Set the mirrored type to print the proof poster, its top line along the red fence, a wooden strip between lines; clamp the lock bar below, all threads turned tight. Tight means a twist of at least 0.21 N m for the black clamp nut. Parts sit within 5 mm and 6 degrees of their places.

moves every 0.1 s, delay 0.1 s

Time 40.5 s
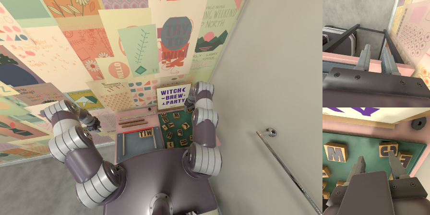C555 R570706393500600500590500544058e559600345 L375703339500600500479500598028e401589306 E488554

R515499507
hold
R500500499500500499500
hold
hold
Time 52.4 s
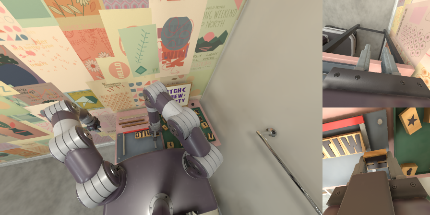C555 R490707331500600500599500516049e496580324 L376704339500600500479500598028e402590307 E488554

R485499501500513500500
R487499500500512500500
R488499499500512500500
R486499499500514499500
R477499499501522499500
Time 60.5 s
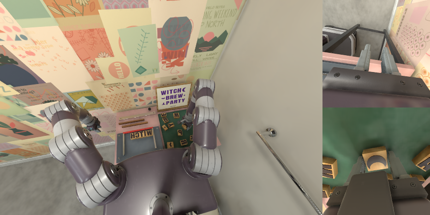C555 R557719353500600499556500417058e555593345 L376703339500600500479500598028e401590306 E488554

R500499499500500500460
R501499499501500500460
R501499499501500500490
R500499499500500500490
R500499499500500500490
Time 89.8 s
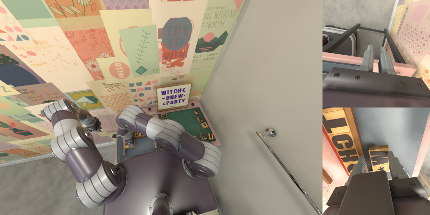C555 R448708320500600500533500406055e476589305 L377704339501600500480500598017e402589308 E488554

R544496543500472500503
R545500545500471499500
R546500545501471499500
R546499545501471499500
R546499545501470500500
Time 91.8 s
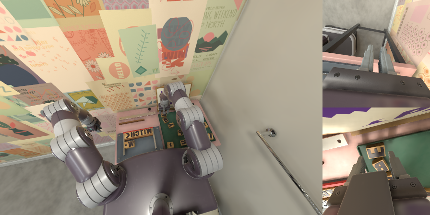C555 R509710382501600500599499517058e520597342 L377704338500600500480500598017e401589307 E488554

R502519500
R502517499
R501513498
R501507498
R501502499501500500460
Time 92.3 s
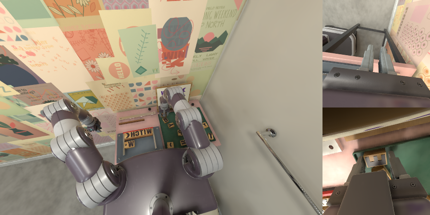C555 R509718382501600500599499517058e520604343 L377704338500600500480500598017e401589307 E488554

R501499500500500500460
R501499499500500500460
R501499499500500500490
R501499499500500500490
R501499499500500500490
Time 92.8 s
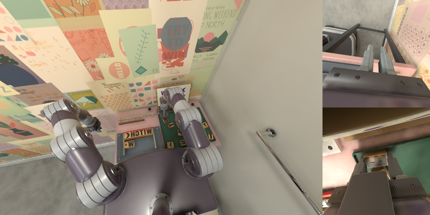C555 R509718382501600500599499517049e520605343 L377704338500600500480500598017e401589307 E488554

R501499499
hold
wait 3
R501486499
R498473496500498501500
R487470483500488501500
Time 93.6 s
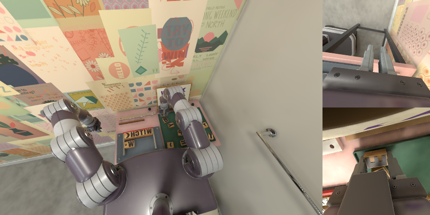C555 R509715382501600500599499517049e520603343 L377704338500600500480500598017e401589307 E488554

R474476467500477500500
R464486455500470499500
R460495450499467500500
R459499448499465500500
R459499448499465500500
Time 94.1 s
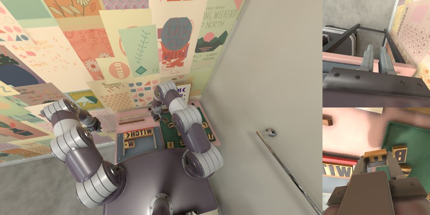C555 R493707363501600501580499560049e509588335 L377704338501600500480500598017e401589307 E488554

R459499448499465501500
R459500448499464501500
R458500447499464501500
R458499447499465500500
R459499448500465500500
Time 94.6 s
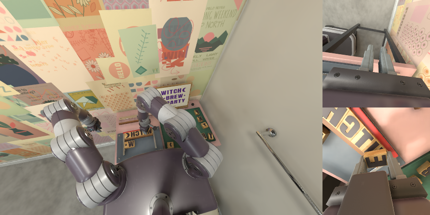C555 R471707337501600501528499596049e490585320 L377704338500600500480500598017e401589307 E488554

R461499451500466501500
R469499460499473501500
R479499472499482501500
R490500485499491501500
hold
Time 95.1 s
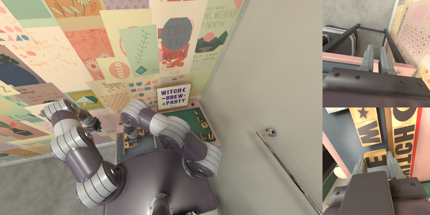C555 R454707317500600501481499598049e477585303 L377704339500600500480500598017e402589308 E488554

R500499499500499500500
hold
R501499499
R501500499
R502505499
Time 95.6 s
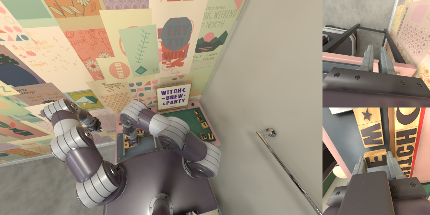C555 R454707317500600501480499598049e477586303 L377704339500600500480500598017e401589307 E488554

R503512499
R503517499
R502519499
R500515499
R498509498
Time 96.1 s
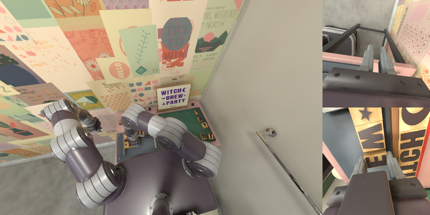C555 R455715316501600500480500598049e476592303 L377704339500600500480500598017e401589307 E488554

R498503499500500501500
R500500499
hold
hold
R501499499500500500510
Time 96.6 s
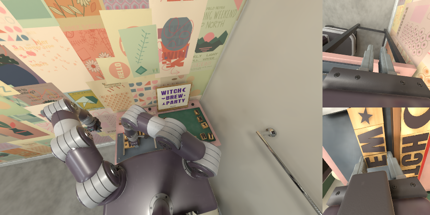C555 R454716316500600500480500598049e475594304 L377704339500600500480500598017e401589307 E488554

R501499499500500500506
hold
hold
R501492500
R501480500
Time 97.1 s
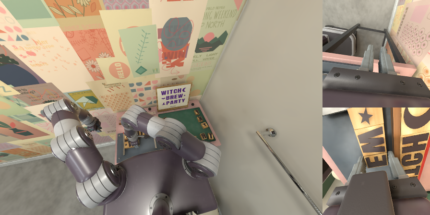C555 R454715316500600500480500598055e475593303 L377704339500600500480500598017e401589307 E488554

R513475500
R535479503
R554487505500500500503
R563494506
R563498506500499499500
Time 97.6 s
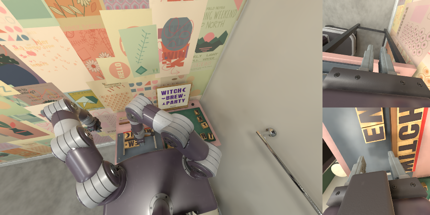C555 R469707318499600500480499598058e482583307 L377704339501600500480500598017e402589308 E488554

R560500506
R559500505
R561499506
R565499506
R567500506
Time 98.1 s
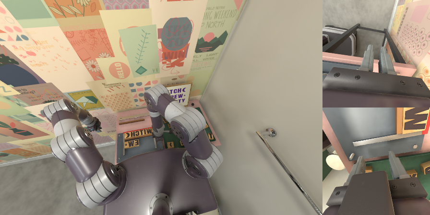C555 R501707321499600500479500598058e498580320 L377704339501600500480500598017e401589307 E488554

R567500506501499499500
R566500506
R566500505
R566500506500500499500
R566500506
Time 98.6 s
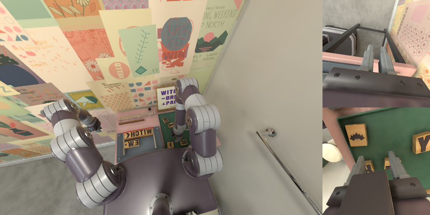C555 R534707324499600500478499598058e530581333 L377704338501600500480500598017e401589307 E488554

R566500506
R566500506
R566500506500499498500
R565500506
R564500506
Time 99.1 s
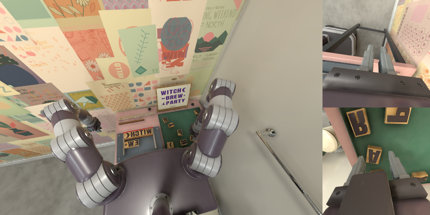C555 R571707328499600500477500597058e572580328 L377704338500600500480500598017e400589307 E488554

R559499506501500499500
R546499505
R531500503
R517499503
R506498502500500500500
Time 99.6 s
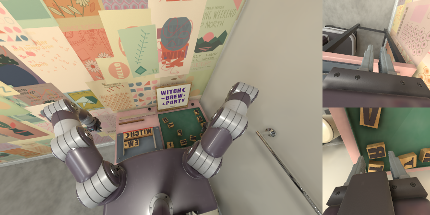C555 R591707329500600500477500597058e587581324 L376704339500600500480500598017e400589307 E488554

Re499500499
Re498501499
R501499500e499500499
Re498500498
Re500500499
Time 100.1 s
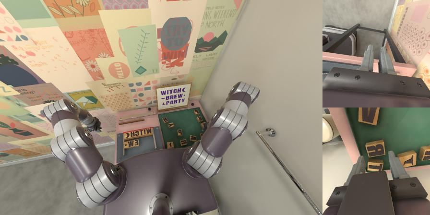C555 R592707330500600500477500597058e587580324 L377704339500600500480500598017e400589307 E488554

hold
hold
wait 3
R499500499
hold
hold
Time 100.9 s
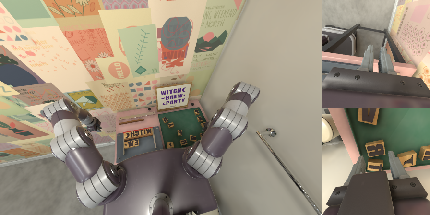C555 R592707330500600500477500597058e587580324 L376704339500600500480500598017e400589307 E488554

R499507499
R497515498
R497519497
R499518498
R500516499
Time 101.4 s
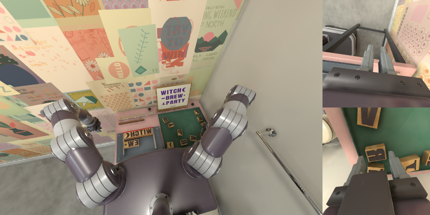C555 R591712329499600500477500597058e586586324 L377704339500600500480500598017e400589307 E488554

R500512499
R500506499
R500502499500499500460
R500499499500499500460
R500499499500500500460
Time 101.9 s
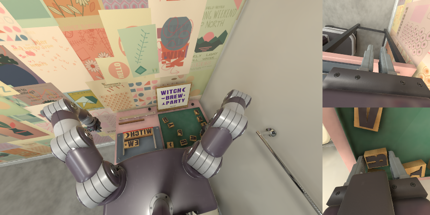C555 R591718329499600500476500597056e586592324 L376704339500600500480500598017e400588307 E488554

R500499500501500500490
R500499499500500500490
R500499499500500500490
hold
hold
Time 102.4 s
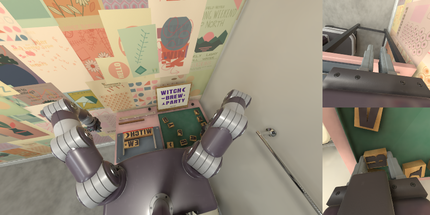C555 R591718329499600500476500597049e586591324 L377704339500600500480500598017e400589307 E488554

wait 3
R500486499
R496473499
R478471497
R456477495500501500500
R441487493
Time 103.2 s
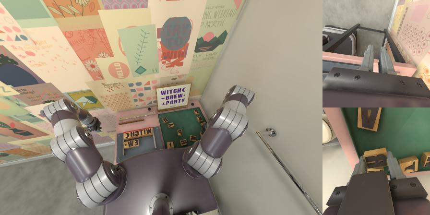C555 R585709329500600501476499597049e577581322 L376704338500600500480500598017e400589307 E488554

R434495491e447495506 Le500501501
R433500491
R433500491
R434499491
R434500491500501502500
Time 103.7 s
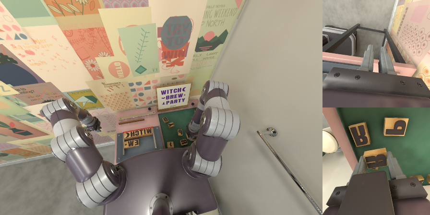C555 R555705327501600500477500597049e554579326 L377703339500600500480500598017e401587307 E488554

R433500492
R433500492
R434499492
R434499492
R434499493500501502500
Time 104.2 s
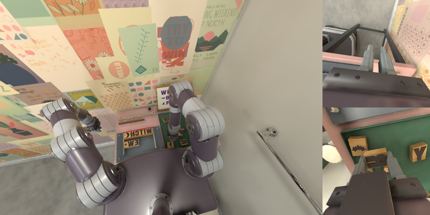C555 R520706323501600501478500598049e519579323 L377703338500600500480500598017e401587307 E488554

R435500492e448502482 Le500501500
R435500493e452503482
R434500493e461506477 Le500501501
R435500493500501500500e469508474 Le500501501
R437498493
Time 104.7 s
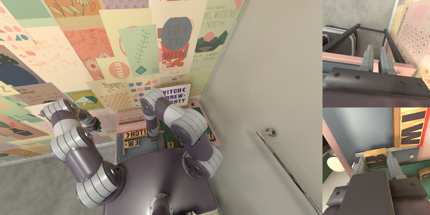C555 R482706320500600500479500598049e490581309 L377704339500600500480500598017e401588307 E488554

R450498493
R465499495
R482500497
hold
R500499499500500501500
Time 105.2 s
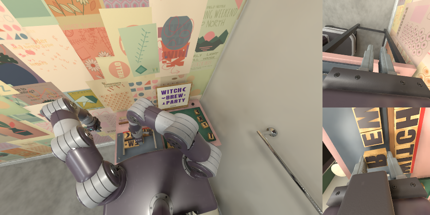C555 R463706319500600500480500598049e484584304 L377703339500600500480500598017e402587307 E488554

hold
R501499499
hold
hold
R502499500
hold
